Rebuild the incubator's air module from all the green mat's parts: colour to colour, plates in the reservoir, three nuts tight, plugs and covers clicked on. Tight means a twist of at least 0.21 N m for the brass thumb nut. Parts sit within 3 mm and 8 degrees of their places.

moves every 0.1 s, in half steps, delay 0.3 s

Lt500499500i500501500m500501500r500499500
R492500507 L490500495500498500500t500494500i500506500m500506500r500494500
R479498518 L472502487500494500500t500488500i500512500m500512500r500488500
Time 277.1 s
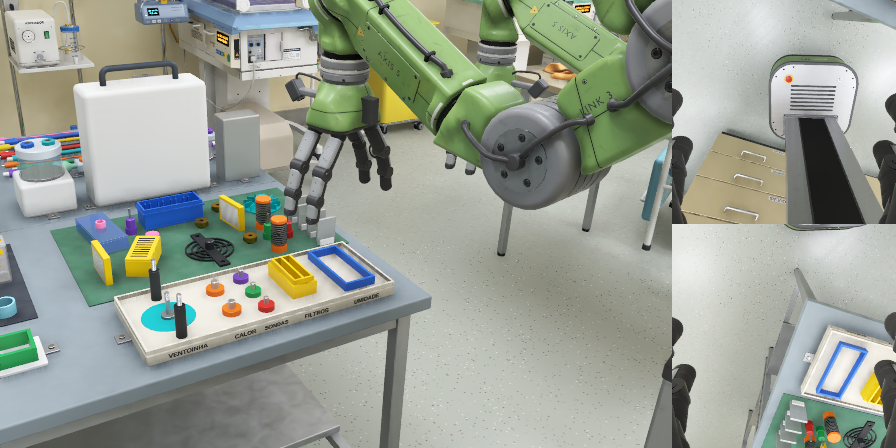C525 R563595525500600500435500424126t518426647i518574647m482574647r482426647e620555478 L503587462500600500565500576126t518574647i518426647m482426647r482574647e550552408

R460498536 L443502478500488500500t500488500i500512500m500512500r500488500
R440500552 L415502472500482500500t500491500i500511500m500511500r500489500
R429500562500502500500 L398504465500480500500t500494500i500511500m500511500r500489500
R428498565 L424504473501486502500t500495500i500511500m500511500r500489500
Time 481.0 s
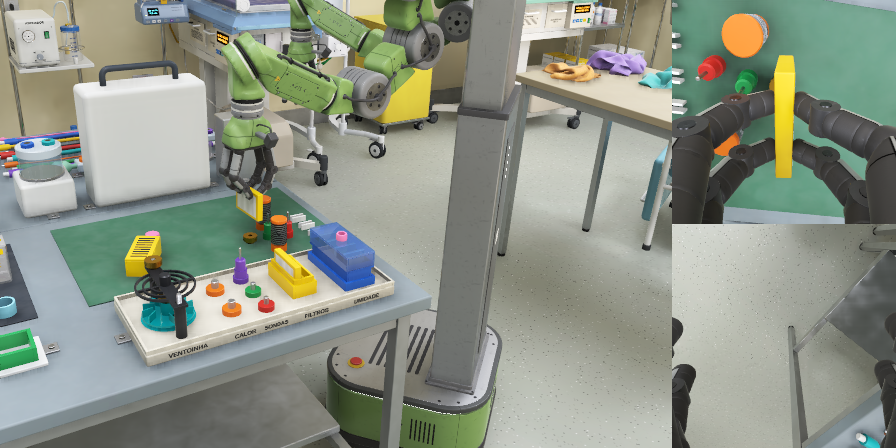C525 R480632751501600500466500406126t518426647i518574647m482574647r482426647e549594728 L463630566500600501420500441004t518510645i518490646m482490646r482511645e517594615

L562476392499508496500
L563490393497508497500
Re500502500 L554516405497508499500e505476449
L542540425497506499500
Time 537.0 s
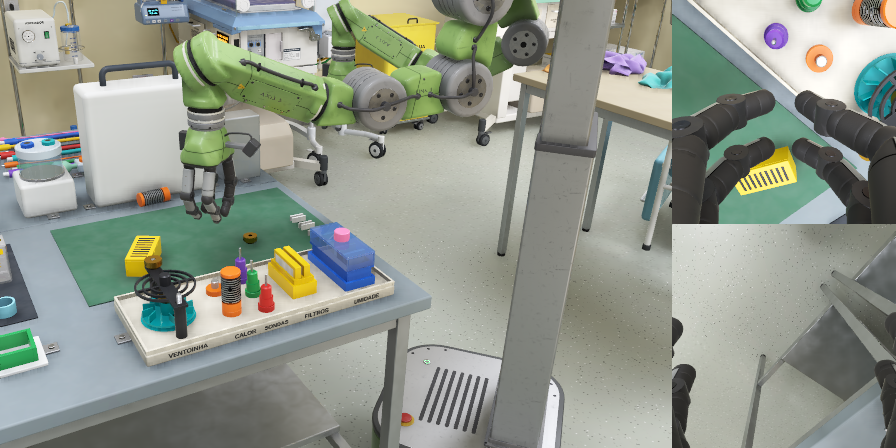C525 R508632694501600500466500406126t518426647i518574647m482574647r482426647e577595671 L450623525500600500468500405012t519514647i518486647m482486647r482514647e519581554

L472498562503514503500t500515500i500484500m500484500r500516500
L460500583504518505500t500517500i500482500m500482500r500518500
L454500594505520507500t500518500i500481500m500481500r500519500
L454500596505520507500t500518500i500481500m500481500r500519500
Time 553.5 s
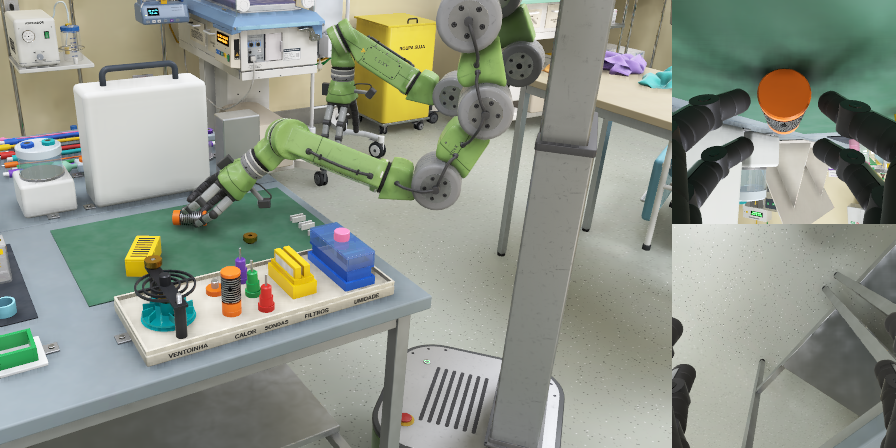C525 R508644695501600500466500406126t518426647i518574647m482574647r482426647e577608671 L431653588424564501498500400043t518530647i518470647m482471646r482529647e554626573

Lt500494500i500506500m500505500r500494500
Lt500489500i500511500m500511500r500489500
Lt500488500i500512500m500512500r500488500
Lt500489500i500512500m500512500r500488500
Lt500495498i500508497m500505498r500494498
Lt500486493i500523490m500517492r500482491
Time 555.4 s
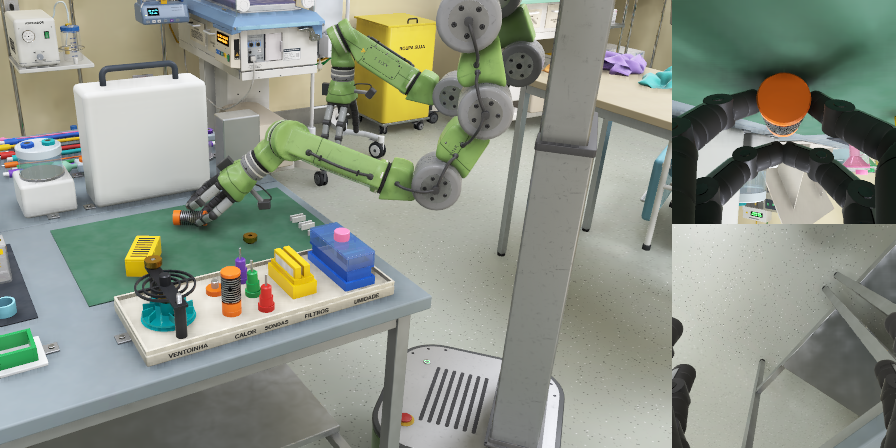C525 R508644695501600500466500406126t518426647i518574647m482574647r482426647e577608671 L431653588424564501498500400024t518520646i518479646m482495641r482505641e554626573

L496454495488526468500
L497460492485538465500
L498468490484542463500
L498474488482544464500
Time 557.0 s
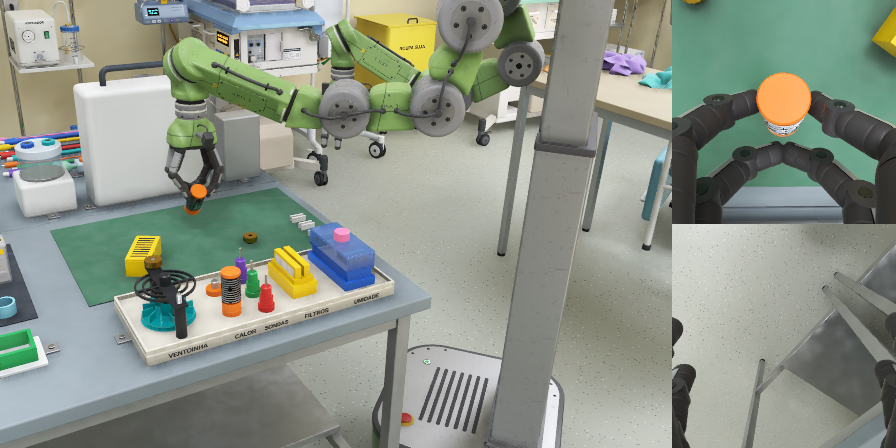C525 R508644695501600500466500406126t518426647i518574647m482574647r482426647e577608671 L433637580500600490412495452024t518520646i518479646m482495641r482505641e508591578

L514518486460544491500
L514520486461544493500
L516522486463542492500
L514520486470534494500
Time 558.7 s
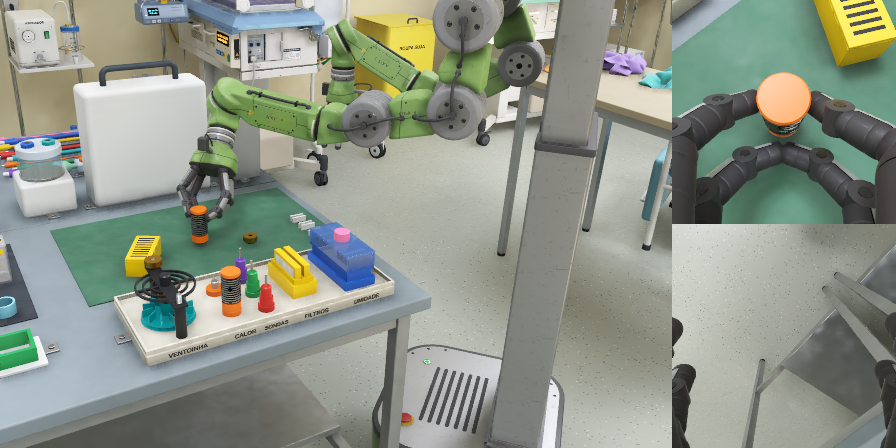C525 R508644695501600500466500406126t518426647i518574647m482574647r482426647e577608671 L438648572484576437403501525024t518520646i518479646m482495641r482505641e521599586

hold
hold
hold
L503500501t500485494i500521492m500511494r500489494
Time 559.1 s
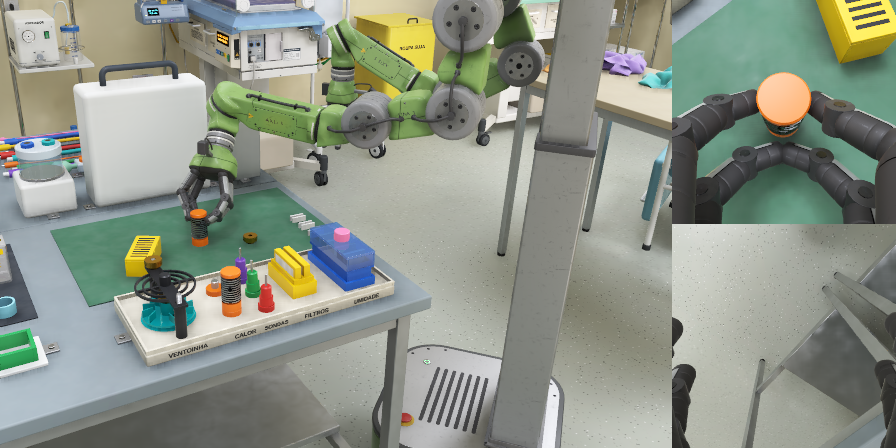C525 R508644695501600500466500406126t518426647i518574647m482574647r482426647e577608671 L437649572484576437403501525024t518520646i518479646m482495641r482505641e520600586

Lt500499500i500501500m500501500r500499500
Lt500501500i500499500m500499500r500501500
Lt500502500i500499500m500499500r500501500
Lt500502500i500499500m500499500r500502500
Lt500502500i500498500m500498500r500502500
Lt500508500i500492500m500485503r500515503
Lm500482504r500518504
Lt500505500i500495500m500483504r500517504
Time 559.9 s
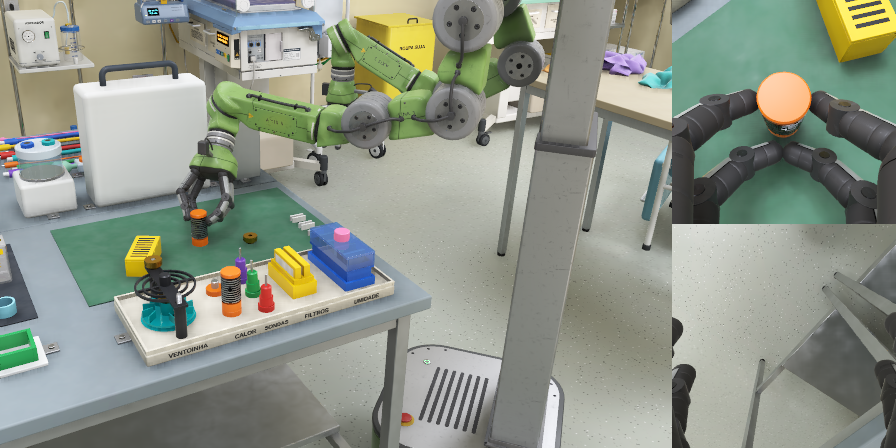C525 R508644695501600500466500406126t518426647i518574647m482574647r482426647e577608671 L437649572484576437403501525030t518523647i518476647m482492642r482508642e520600586

Li500499500m500489502r500511502
Li500501500r500506501
hold
Lr500502501
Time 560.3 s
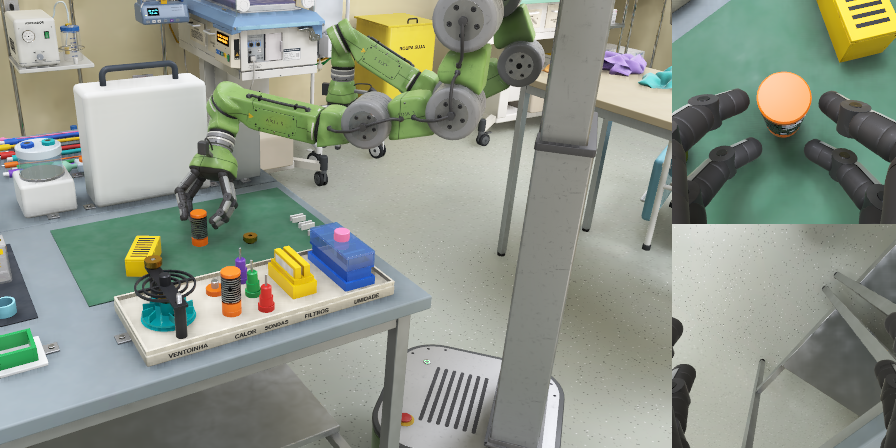C525 R508644695501600500466500406126t518426647i518574647m482574647r482426647e577608671 L437650572484576437403501525044t518530647i518469647m482475646r482524646e520600586

hold
hold
Lm500499500
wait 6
L502492499510494498500
L499486498518488497500
L497482499522486496500
L497482499526484495500
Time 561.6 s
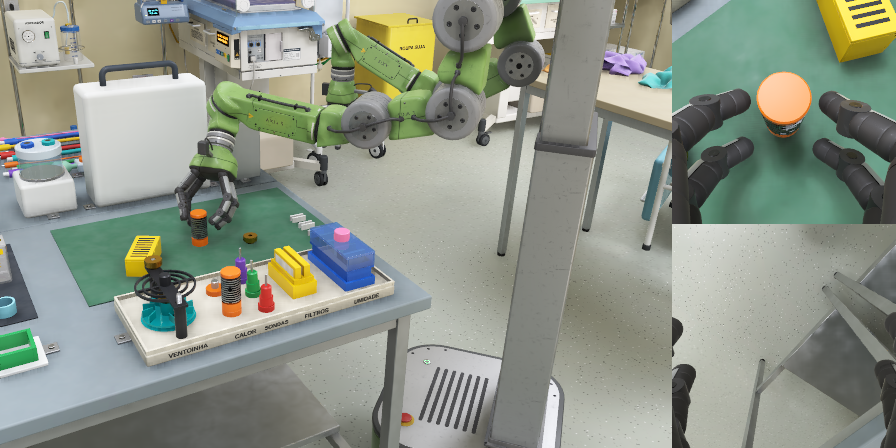C525 R508644695501600500466500406126t518426647i518574647m482574647r482426647e577608671 L437649572484576437403501525044t518530647i518470647m482471646r482529647e520600586

L497482499528482496500
L497482497529480498500
L497486497530480500500
L499488496530480500500
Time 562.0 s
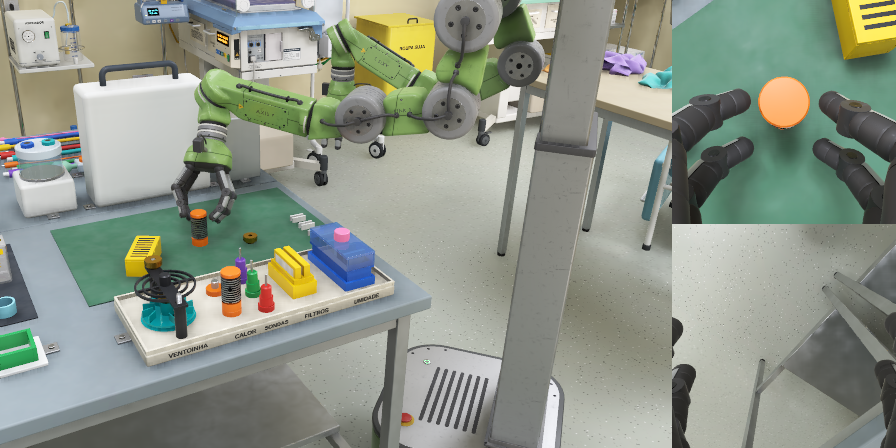C525 R508644695501600500466500406126t518426647i518574647m482574647r482426647e577608671 L437647572493586449401500515044t518530647i518470647m482471646r482529647e516596584

L499492496530480500500
L499494496530482502500
L499498496529482502500
L499498496527482503500
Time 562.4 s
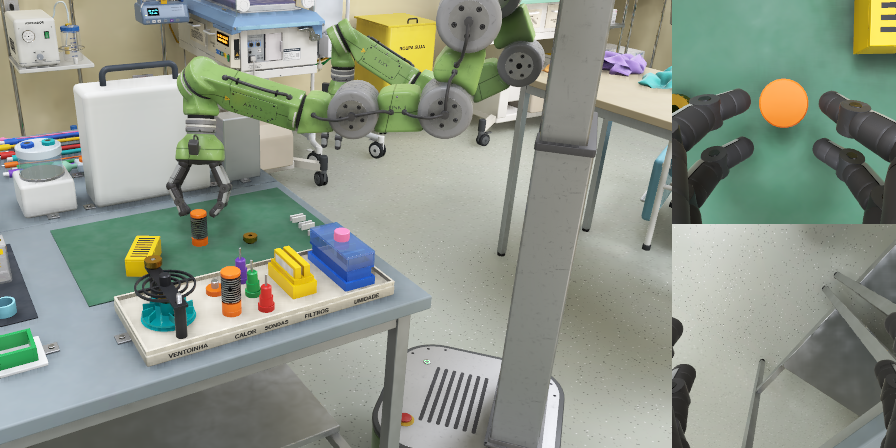C525 R508644695501600500466500406126t518426647i518574647m482574647r482426647e577608671 L436644572500595469400500500044t518530647i518470647m482471646r482529647e512593580

L499498496525484504500
L501500497521488505500
L503500497512492504500
hold
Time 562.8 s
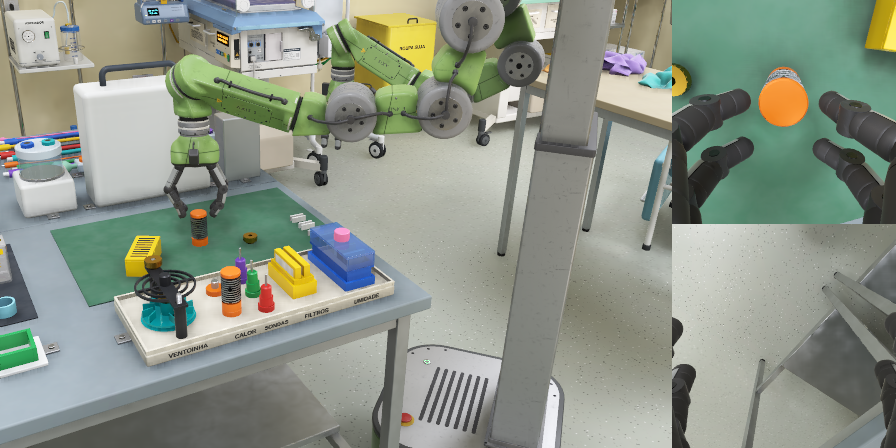C525 R508644695501600500466500406126t518426647i518574647m482574647r482426647e577608671 L436644572502600490401501486044t518530647i518470647m482471646r482529647e511593574

L503500501
hold
Lt500497500i500503500m500502501r500497500
Lt500491500i500509500m500508501r500491500
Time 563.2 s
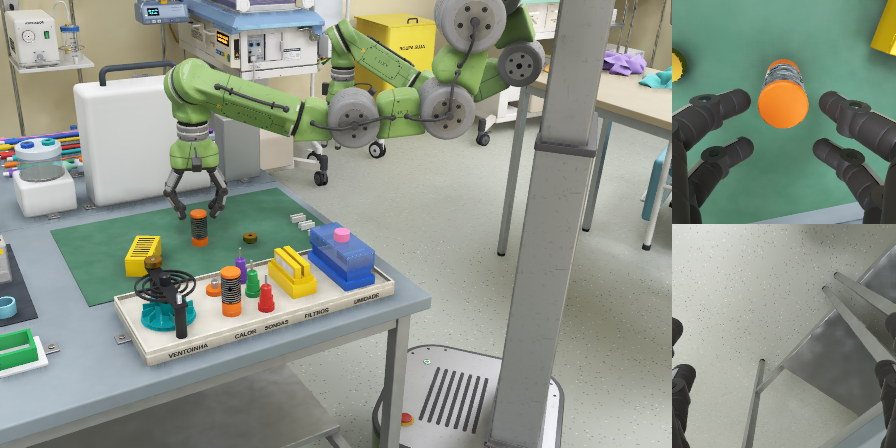C525 R508644694501600500466500406126t518426647i518574647m482574647r482426647e577608671 L435644572500600501402500479044t518530647i518470647m482471646r482529647e512595572

L503498501498502501500t500488500i500513500m500512500r500488500
Lt500487500i500513500m500513500r500487500
Lt500495499i500507498m500507498r500493498
Lt500482491i500527487m500524488r500476488
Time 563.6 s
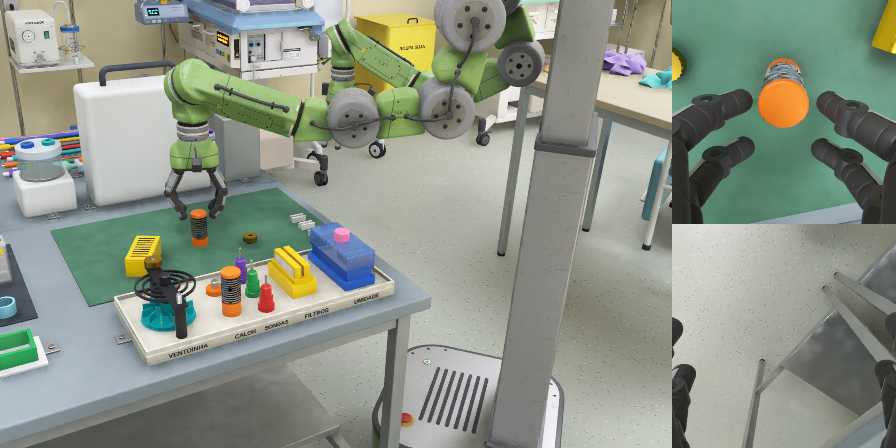C525 R508644695501600500466500406126t518426647i518574647m482574647r482426647e577608671 L435644572500600501402500479038t518527647i518473647m482472647r482527647e511595572

Lt500469482i500545471m500538474r500462474
Lt500463477i500550464m500540470r500460470
Lt500461477i500552463m500534475r500466475
hold
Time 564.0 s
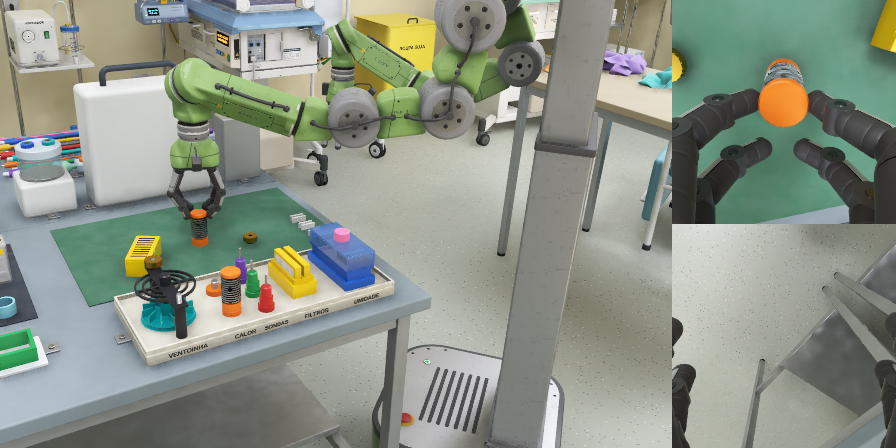C525 R508644695501600500466500406126t518426647i518574647m482574647r482426647e577608671 L435644572500600500402500480026t518521647i518478647m482487644r482512644e512595572

hold
L503492501
L503486501
L503488501
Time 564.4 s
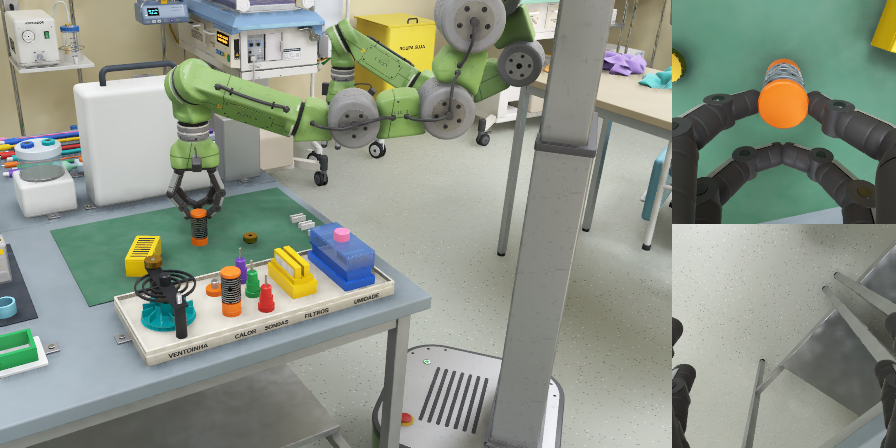C525 R508644695501600500466500406126t518426647i518574647m482574647r482426647e577608671 L435644572500600500402500480024t519519646i518479646m482495640r482504640e512595572

hold
hold
L506488483500494500500
L512476464500488500500
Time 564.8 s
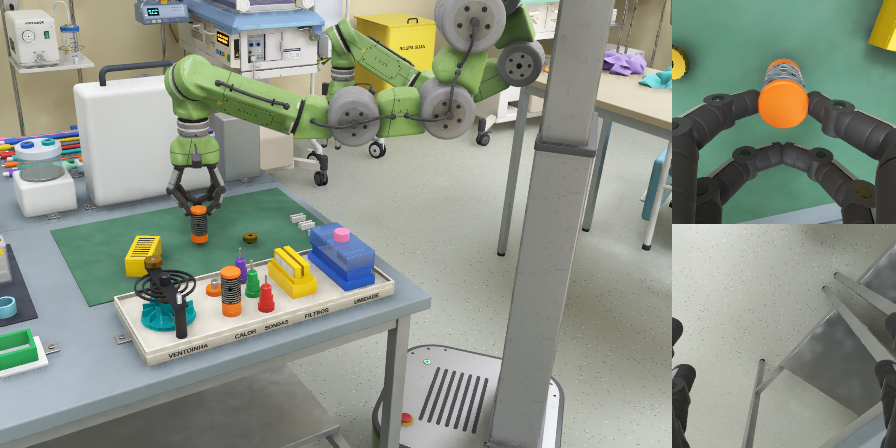C525 R508644695501600500466500406126t518426647i518574647m482574647r482426647e577608671 L435643572500600500402500480024t519519646i518479646m482495640r482504640e512594572

L519466435500480500500
L524462408499474498500
L528462391499468498500
L530462386500466500500
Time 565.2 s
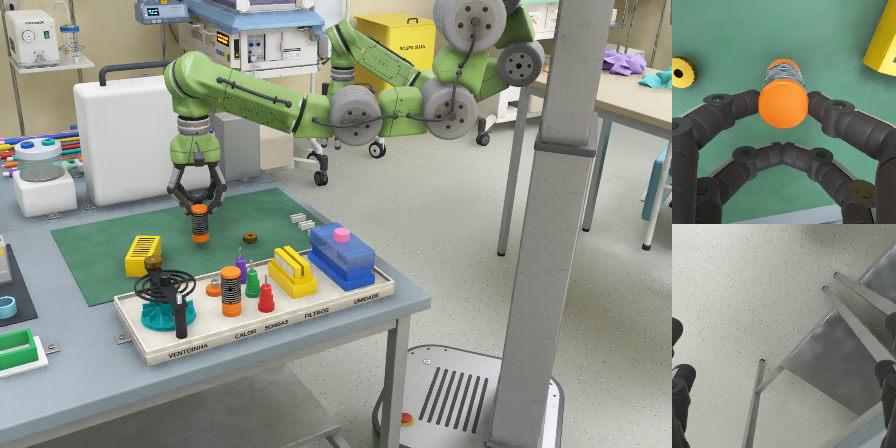C525 R508644695501600500466500406126t518426647i518574647m482574647r482426647e577608671 L437639567500600500403500474024t519519646i518479646m482495640r482504640e512593571

L532468384500464500500
L532474384499464498500
L530482386499466498500
L528494398498468501500
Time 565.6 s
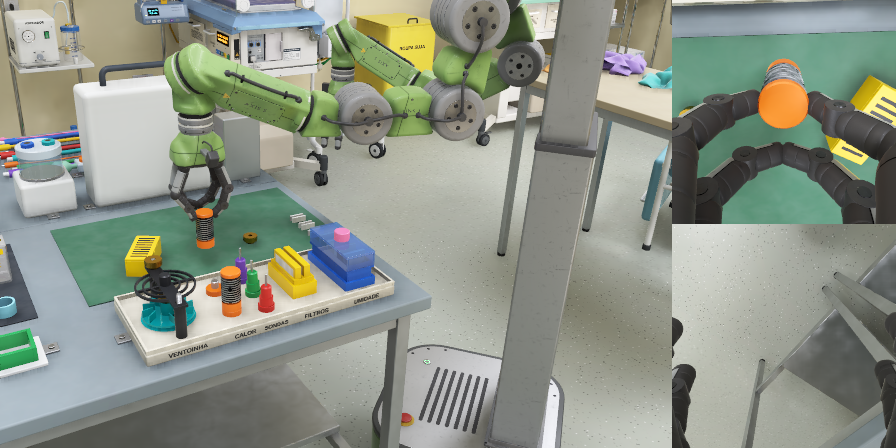C525 R508644694501600500466500406126t518426647i518574647m482574647r482426647e577608671 L443631543500600500413500451024t519519646i518479646m482495640r482504640e515590562

L519512431498478501500
L510524464498490501500
L506518487498496501500
hold
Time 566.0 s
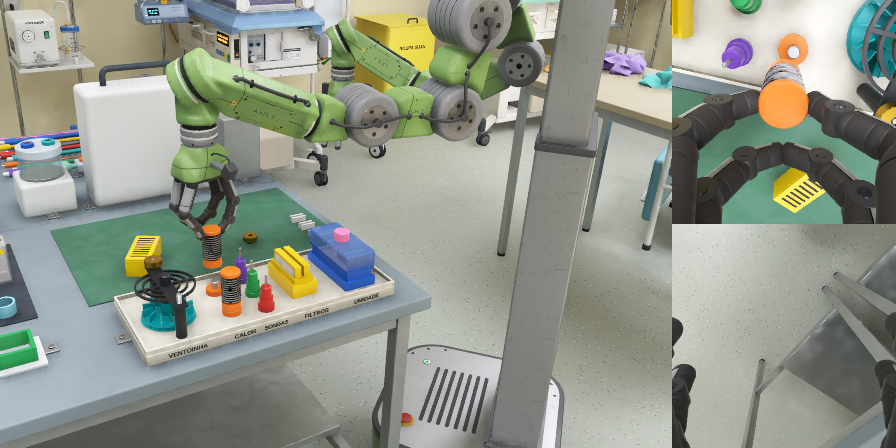C525 R508644694501600500466500406126t518426647i518574647m482574647r482426647e577608671 L448629519500600501428501431024t519519646i518479646m482495640r482504640e515587551

hold
hold
hold
hold
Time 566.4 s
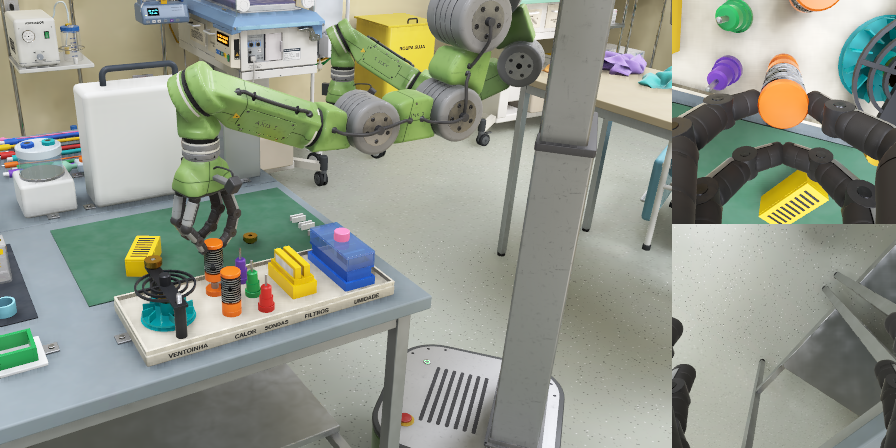C525 R508644695501600500466500406126t518426647i518574647m482574647r482426647e577608671 L449633516500600500430500429024t519519646i518479646m482495640r482504640e516590549

hold
L501496504
hold
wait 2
L504500500
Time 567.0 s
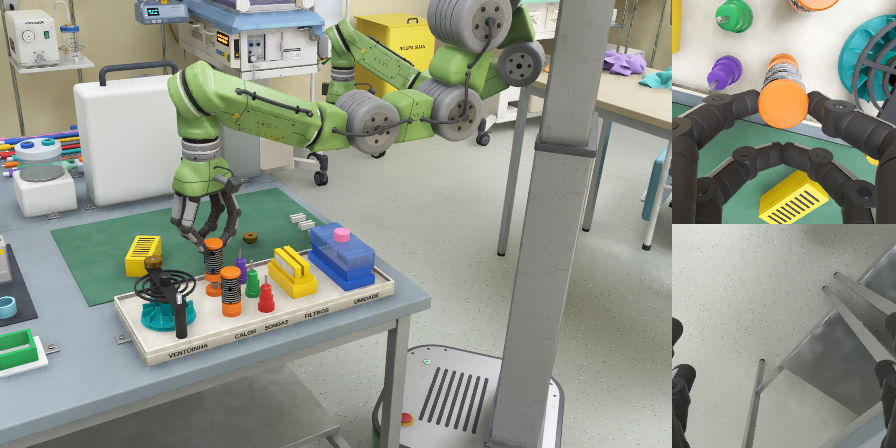C525 R508644694501600500466500406126t518426647i518574647m482574647r482426647e577608671 L449633516500600500430500429024t519519646i518479646m482495640r482504640e516590549

L504504500
L503508501
L503510501
L503508501
L503510501
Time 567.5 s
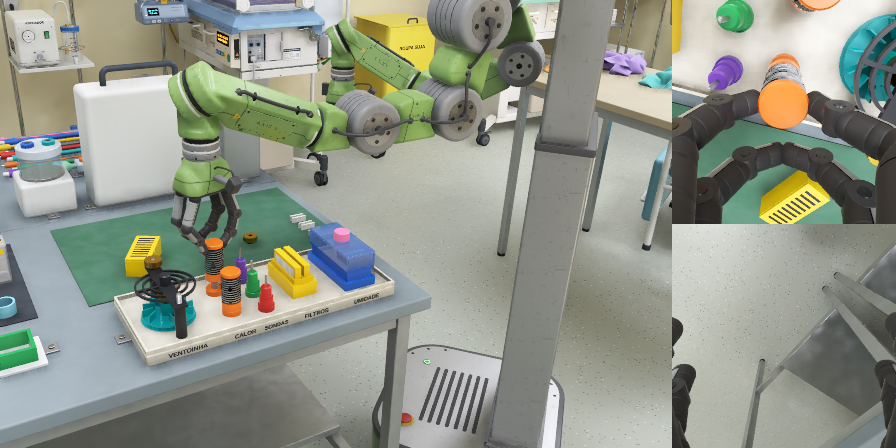C525 R508644694501600500466500406126t518426647i518574647m482574647r482426647e577608671 L449633516500600500430500429024t519519646i518479646m482495640r482504640e516590550

L503512501
L503512501
L503510501
L505512502
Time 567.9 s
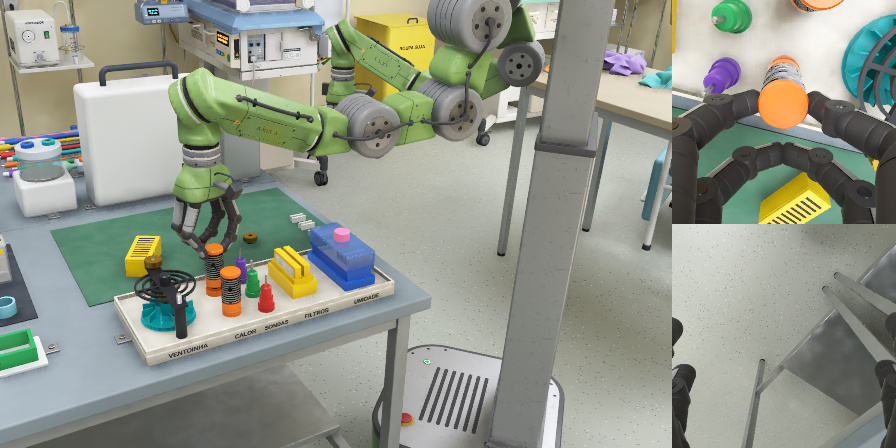C525 R508644694501600500466500406126t518426647i518574647m482574647r482426647e577608671 L449636516500600500430500429024t519519646i518479646m482495640r482504640e516592550

L505518502
L505524502
L505528502
L505532502
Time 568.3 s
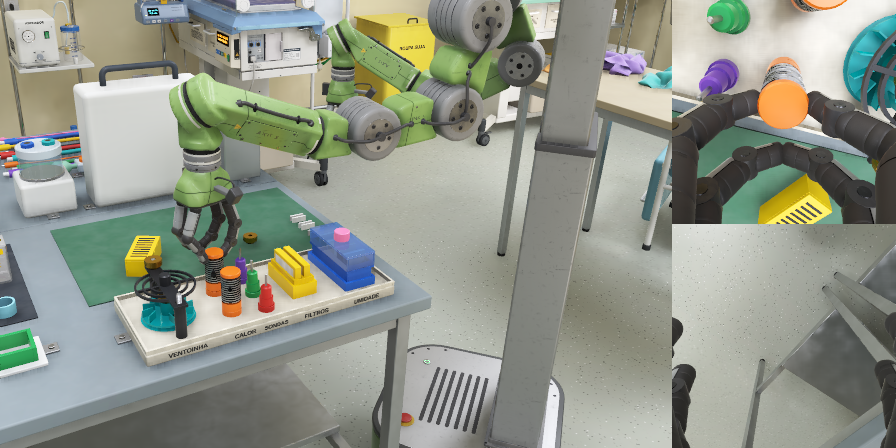C525 R509644695501600500466500406126t518426647i518574647m482574647r482426647e577608671 L449638516500600500430499429024t519519646i518479646m482495640r482504640e516593550

L505534502
hold
hold
L507530502
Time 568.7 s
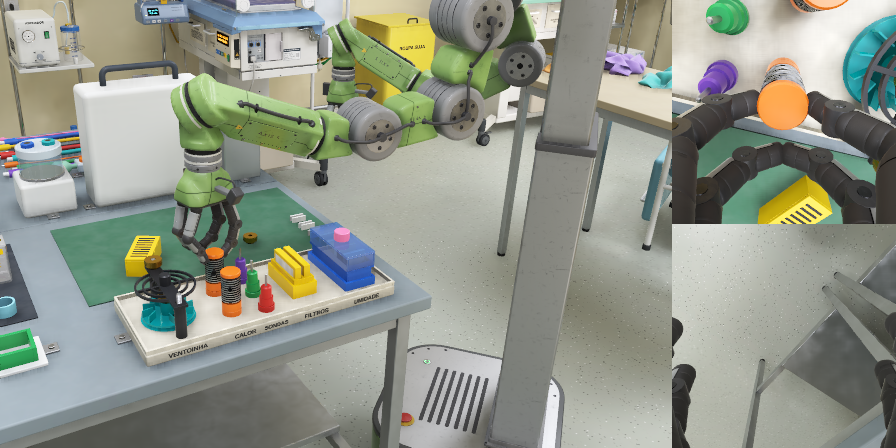C525 R509644695500600500466500406126t518426647i518574647m482574647r482426647e576608671 L449638517499600498430498429024t519519645i518479646m482495640r482504640e516594550

L507528502t500470485i500542477m500527482r500473482
L504514500502500499500t500489496i500516495m500510495r500490495
L503500501t500501500i500500501m500500501r500500501
L502496499t500501500i500499500m500499500r500501500
L502498499501500502500t500501500i500499500m500499500r500501500
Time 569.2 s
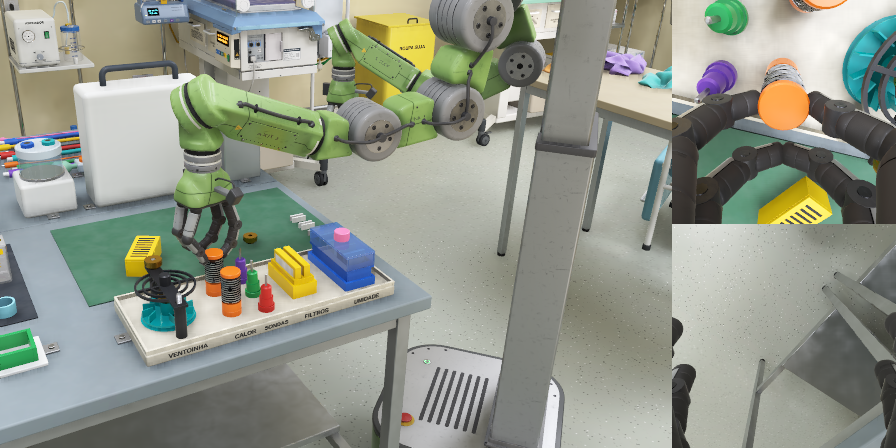C525 R509644695500600500466500406126t518426647i518574647m482574647r482426647e576608671 L449638516499600498430498429024t519519646i518479645m482495640r482504641e516594550

L503496501t500502500i500499500m500499499r500501499
L503492503t500506500i500497500m500492501r500508501
L505480502t500512501i500489500m500481504r500520504
L500468504500502500500t500514501i500486500m500476505r500525505
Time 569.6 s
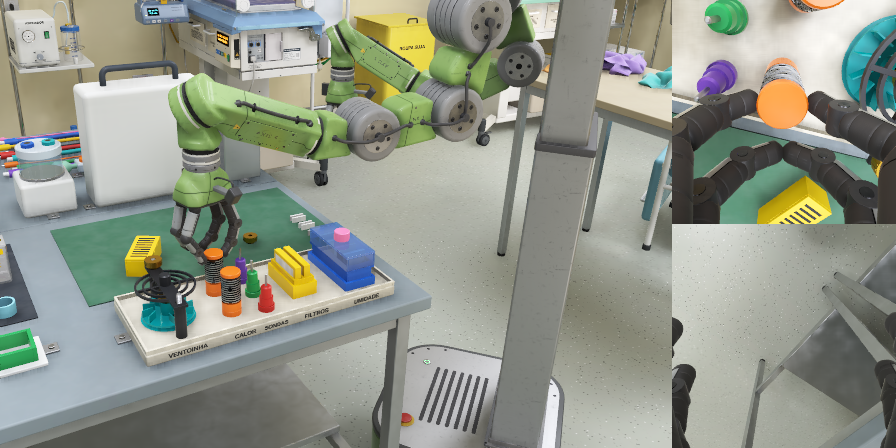C525 R508644694501600500466500406126t518426647i518574647m482574647r482426647e577608671 L449638516500600498430499429029t519521646i518476646m482493642r482507642e516593550

L477458519500514500500t500509500i500491500m500480503r500521503
L454460538500530500500m500487501r500513501
L434488557500544500500
L419520569502552499500
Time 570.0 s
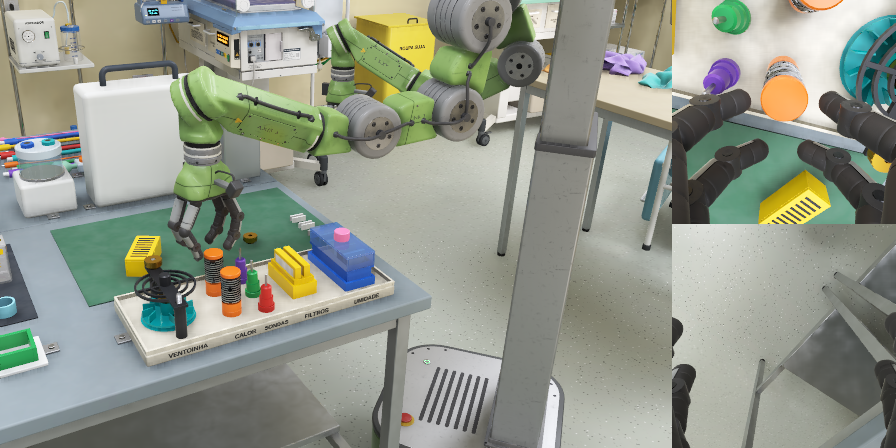C525 R508644694501600500466500406126t518426647i518574647m482574647r482426647e577608671 L449634517499600498429498429048t519532647i518468647m482478645r482522645e516591550

L413534571502554499500
L415538570501554502500m500499501r500501501
L422544565501550502500
L434546557501544502500
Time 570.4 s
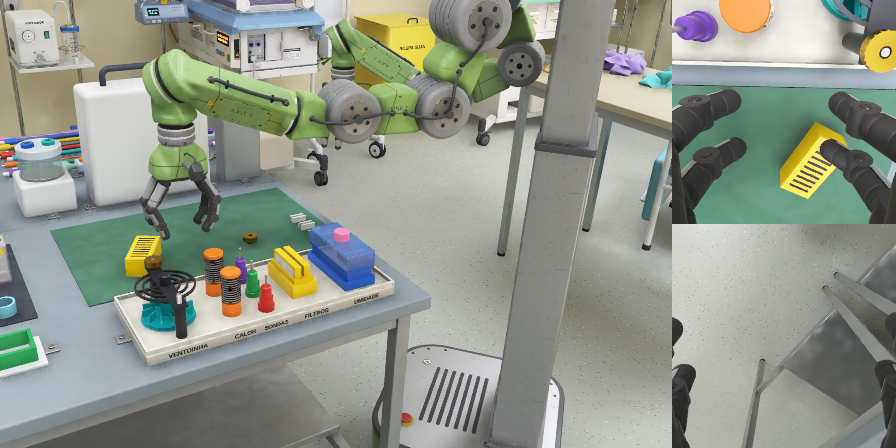C525 R508644695501600500466500406126t518426647i518574647m482574647r482426647e577608671 L435632528500600499411500454056t519536646i518464647m482465646r482535646e506586553

L454542538501530504500
L478536521501516504500
L495520508
L501506502
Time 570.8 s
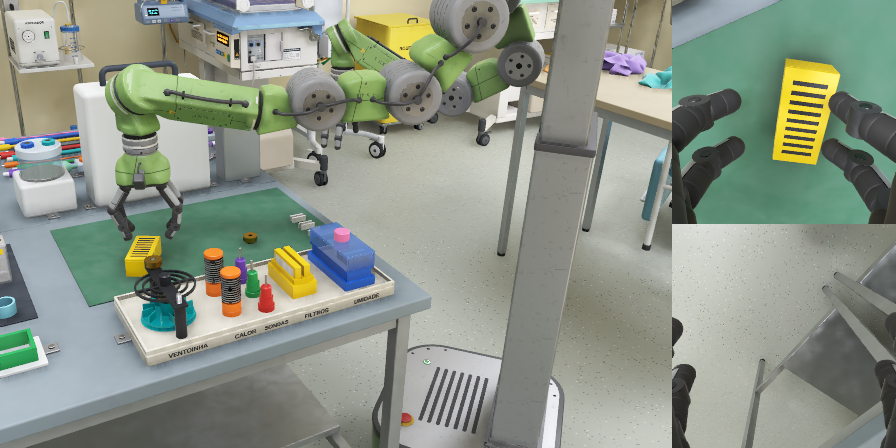C525 R508644694501600500466500406126t518426647i518574647m482574647r482426647e577608671 L417642542502600500401502490056t519536646i518464647m482464647r482536647e492582558

hold
hold
L502514499
L504528499
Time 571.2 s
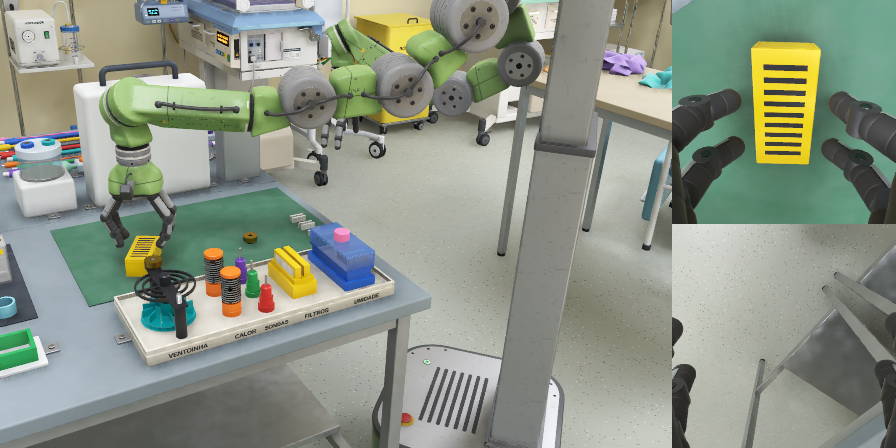C525 R508644694501600500466500406126t518426647i518574647m482574647r482426647e577608671 L414647545501600500400501497056t519536646i518464647m482464647r482536647e490582559

L504530499498502501500
L502524499
L503512501501500502500
hold
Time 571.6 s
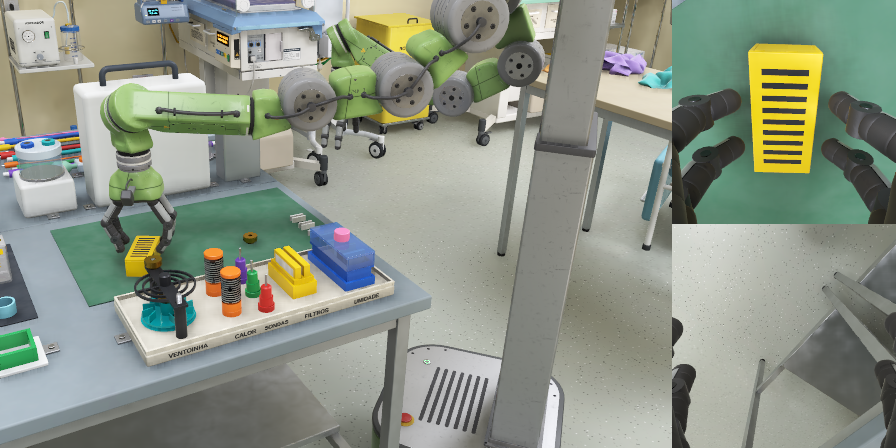C525 R508644695501600500466500406126t518426647i518574647m482574647r482426647e577608671 L414650545500600500400500497056t519536646i518464647m482464647r482536647e490583559

L504498500
hold
L503498501t500498501i500503500m500503500r500497500
Lt500492501i500508500m500509500r500491500
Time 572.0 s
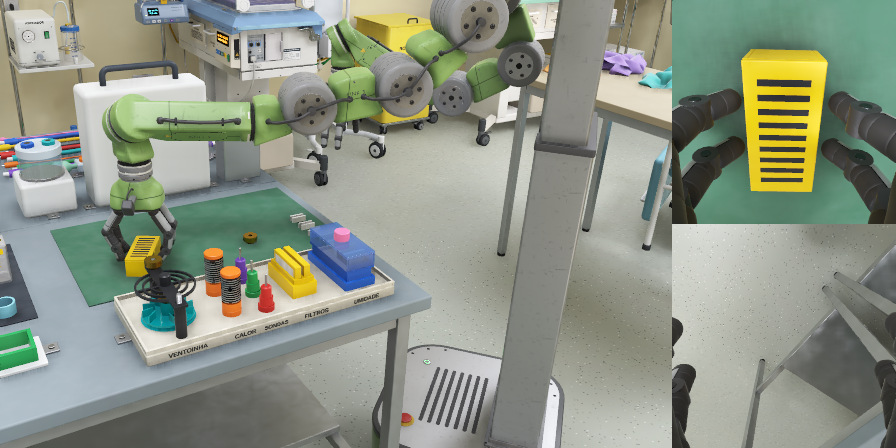C525 R508644694501600500466500406126t518426647i518574647m482574647r482426647e577608671 L414654544500600500400500497056t519536646i518464647m482464647r482536647e490585559

L503498503499500498500t500495501i500504500m500504500r500496500
Lt500490498i500515497m500515497r500485497
L503498503t500478493i500532489m500532488r500468488
Lt500466485i500546477m500547476r500453476
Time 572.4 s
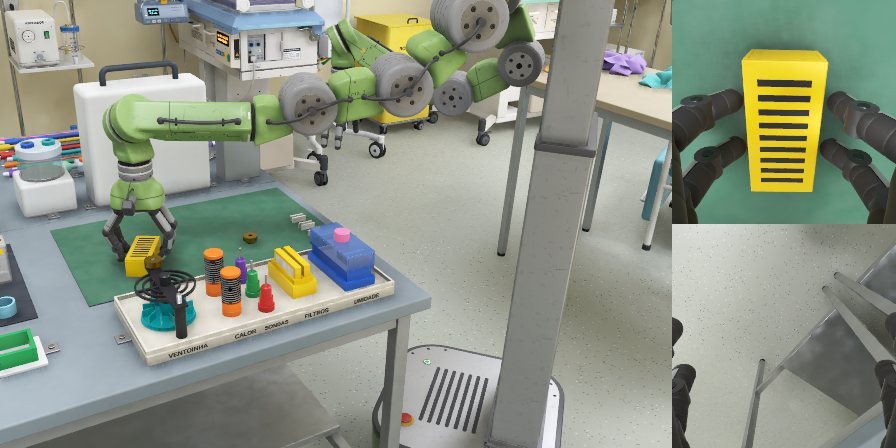C525 R508644694501600500466500406126t518426647i518574647m482574647r482426647e577608671 L414654544500600500400500497051t519534647i518466647m482467647r482533647e490585559

Lt500465483i500547474m500548473r500451472
Lt500466484m500547474r500452473
L504494500
L507478502501498502500
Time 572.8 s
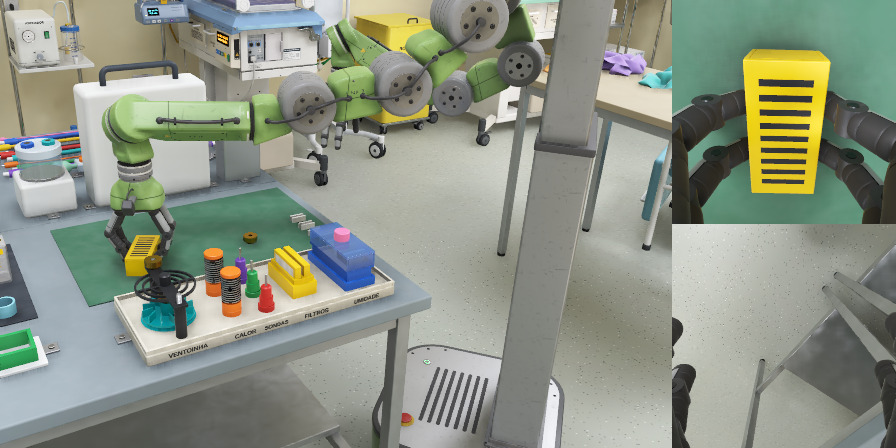C525 R508644694501600500466500406126t518426647i518574647m482574647r482426647e577608671 L414654545501600500400501497039t519528646i518473646m482473646r482528646e490584559

L515462507501496502500m500548474
L539452524500488500500
L567446541500480500500
L584448554500474500500
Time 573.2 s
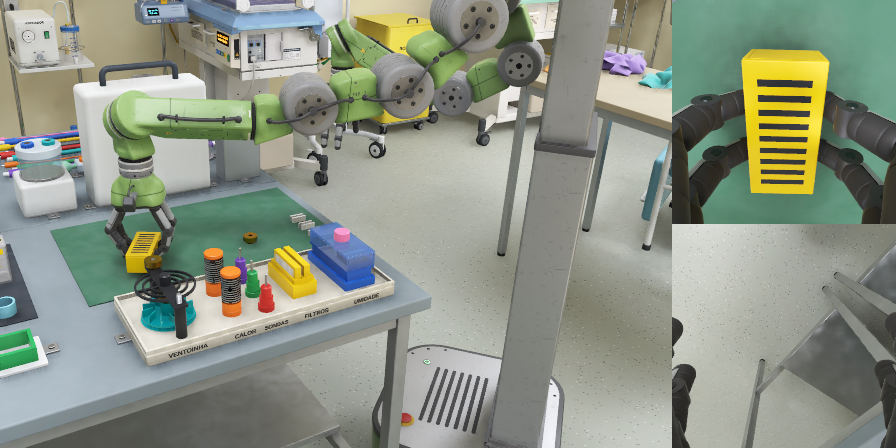C525 R508644694501600500466500406126t518426647i518574647m482574647r482426647e577608671 L415651545500600500400500496039t519527646i518472646m482472646r482527646e491585559

L592452560499470498500
L595458561500468496500
L596462563500468496500
L592470560501470497500
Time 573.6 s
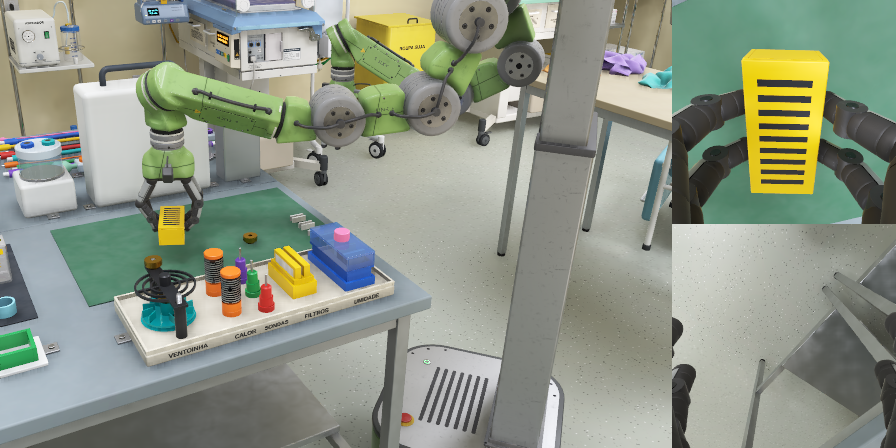C525 R508644694501600500466500406126t518426647i518574647m482574647r482426647e577608671 L429640554498600500402498480038t519527646i518472646m482472646r482527646e503591563

L586478553501472497500
L567484543500478496500
L545488530500486496500
L523494515501492497500
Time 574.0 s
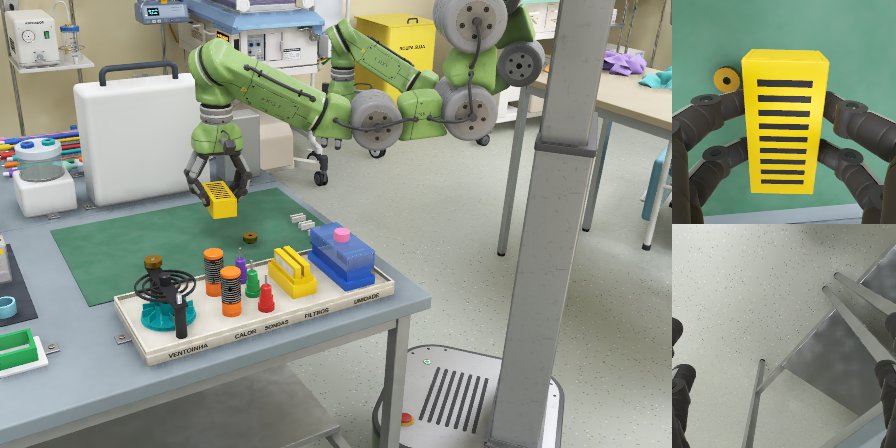C525 R508644695501600500466500406126t518426647i518574647m482574647r482426647e577608671 L449633566498600499409498458038t519527646i518472646m482472646r482527646e521595570

hold
hold
L502500499
hold
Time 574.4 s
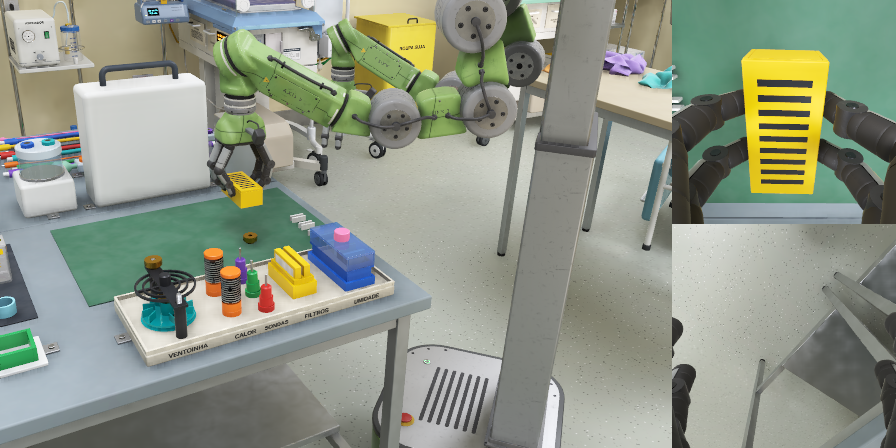C525 R508644695501600500466500406126t518426647i518574647m482574647r482426647e577608671 L458631572499600499414499450038t519527646i518472646m482472646r482527646e530595572

hold
L504500499
hold
hold
hold
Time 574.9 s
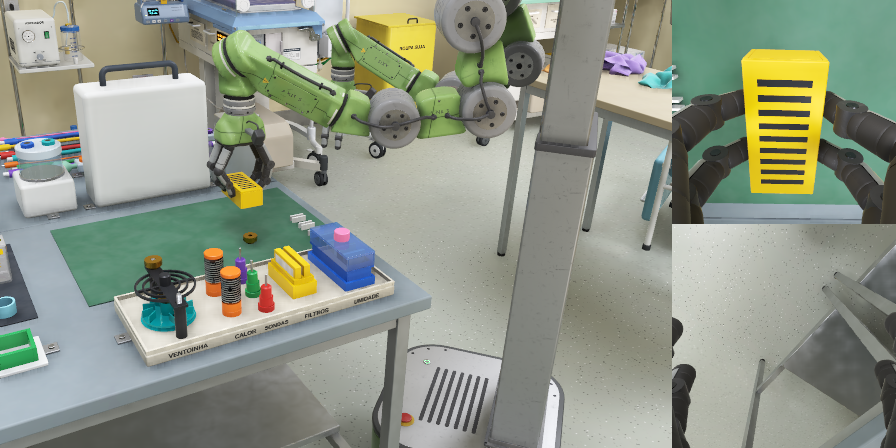C525 R508644695501600500466500406126t518426647i518574647m482574647r482426647e577608671 L458631572500600500414500450038t519527646i518472646m482472646r482527646e530595572

B498502500
B491508500
B480517500
B470526501
B463533501
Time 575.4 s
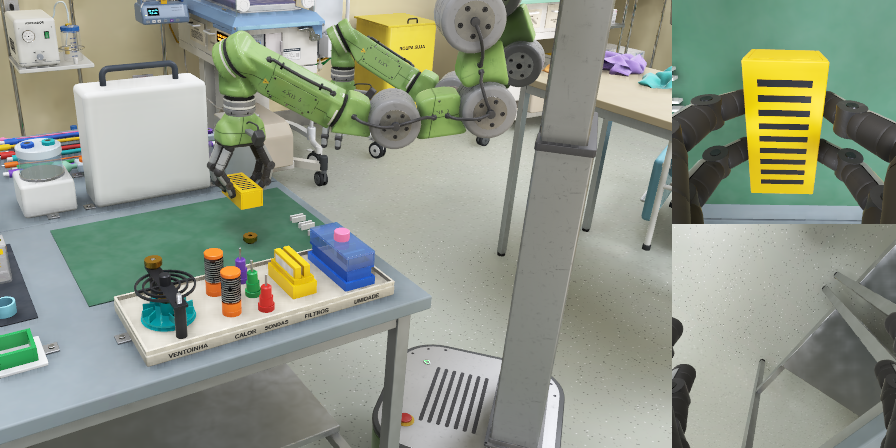C525 R508645694501600500466500406126t518426647i518574647m482574647r482426647e577608671 L458631571500600500414500450038t519527646i518472646m482472646r482527646e530595571

B458537501
B455539501
B454540501
B457538501
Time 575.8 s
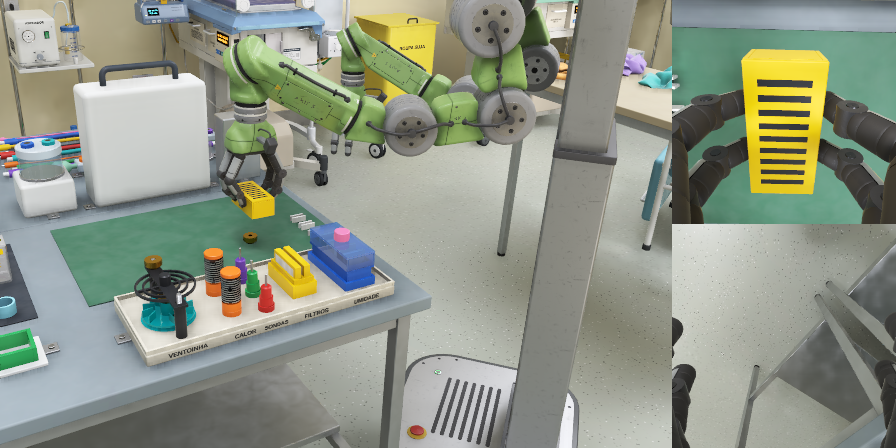C525 R516645681501600499466500406126t518426647i518574647m482574647r482426647e585608657 L466631558500600499414500449038t519527646i518472646m482472646r482527646e539595558

B462534501
B468528501
B476520501
B486511500
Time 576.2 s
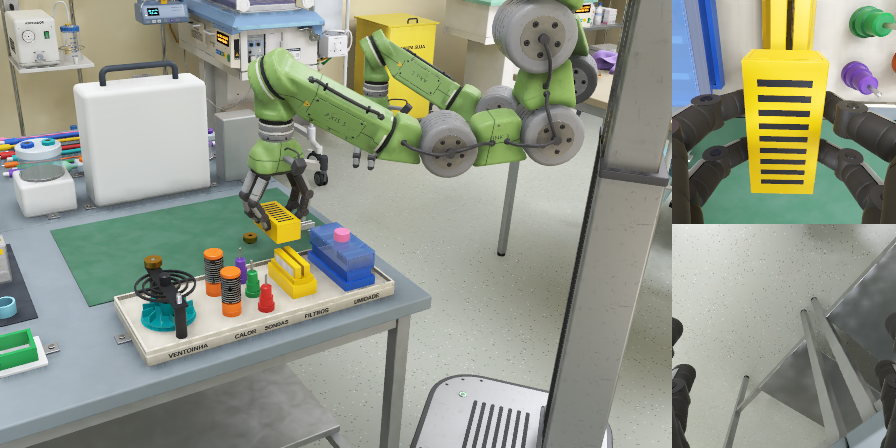C525 R529644657501600500466500406126t518426647i518574647m482574647r482426647e597608634 L479631534500600500414500449038t519527646i518472646m482472646r482527646e551595535

hold
hold
hold
hold
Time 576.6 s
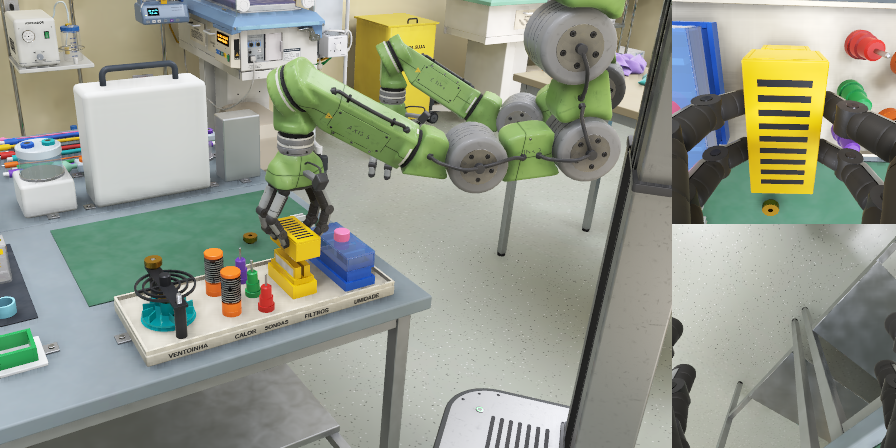C525 R536644644500600500466500406126t518426647i518574647m482574647r482426647e604608621 L486631520500600500414500449038t519527646i518472646m482472646r482527646e558595522

hold
hold
hold
hold
